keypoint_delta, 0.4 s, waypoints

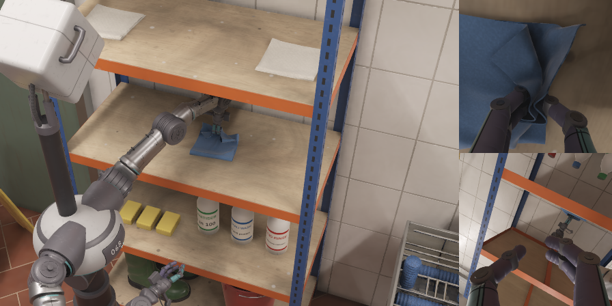R -132 1367 1066, 57 0 82, -72 48 50, 18, tips 0 -15 96, 8 14 96, -8 14 96. L -32 1362 1657, -6 99 14, 26 -12 96, 0, tips 0 6 97, 8 -2 98, -8 -2 98. Camera 2342, 0 66 75, 100 -1 0

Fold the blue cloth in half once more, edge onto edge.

R500500500496502501503498497t500500500i500500500m500500500 L493454473t500489495i500508496m500509496
